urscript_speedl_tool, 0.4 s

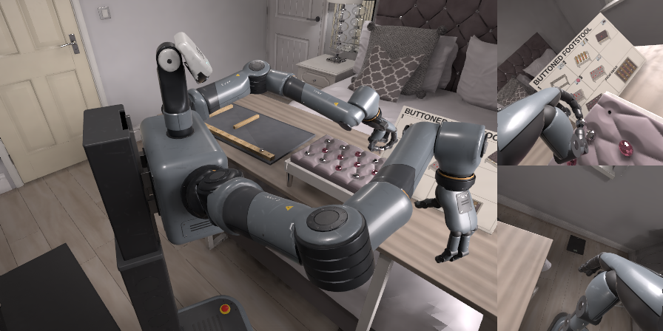R 406 524 512, -16 89 42, 34 45 -83, 96, tips 17 -13 122, 29 102 125, 6 107 124, -18 107 121. L 433 576 929, 0 100 1, -89 1 -46, 6, tips 16 -30 107, 25 -61 109, 6 -45 64, -14 -43 56. Base. Camera 767, -1 56 83, 100 2 0

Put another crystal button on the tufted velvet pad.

speedl(in_tool([0.000, 0.000, 0.000, 0.00, 0.00, 0.00]), a=5) # right
rq_move(0) # right
set_thumb([0.000, 0.000, 0.000]) # right
set_index([0.000, 0.000, 0.000]) # right
set_middle([0.000, 0.000, 0.000]) # right
set_ring([0.000, 0.000, 0.000]) # right
speedl(in_tool([0.097, -0.040, 0.062, 0.02, 0.00, 0.01]), a=5) # left
rq_move(255) # left
set_thumb([0.000, 0.000, 0.000]) # left
set_index([0.000, 0.000, 0.000]) # left
set_middle([0.000, 0.000, 0.000]) # left
set_ring([0.000, 0.000, 0.000]) # left
set_base([0.000, 0.000, 0.000])
